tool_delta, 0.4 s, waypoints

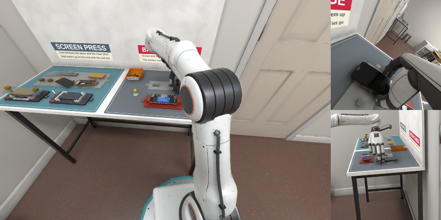R 96 429 609, 2 100 0, 100 -2 -10, 71, tips 21 20 177, 33 112 178, 9 113 178, -14 57 94, -31 55 84. Camera 454, 0 71 71, 100 0 0

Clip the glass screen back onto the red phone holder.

R500500500500500500481t501518498i499491499m500491498r500500496l501501496
